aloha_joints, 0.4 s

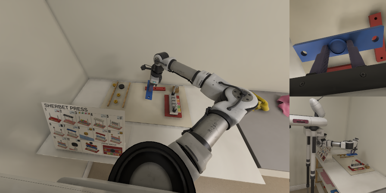R joints 53 95 -91 101 -77 79 -42, 750 31 961, 0 22 -98, 100 0 0, 37. Torso joints 674. Base. Head 7 50. Camera 247 9 1462, 64 8 -77, 12 -99 0
[0.922, 1.659, -1.582, 1.771, -1.339, 1.376, -0.741, 0.34, 0.674, 0.000, 0.000, 0.000, 0.122, 0.871]

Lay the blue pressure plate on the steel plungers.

[1.083, 1.732, -1.565, 1.792, -1.332, 1.471, -0.871, 0.00, 0.674, 0.000, 0.000, 0.000, 0.121, 0.871]
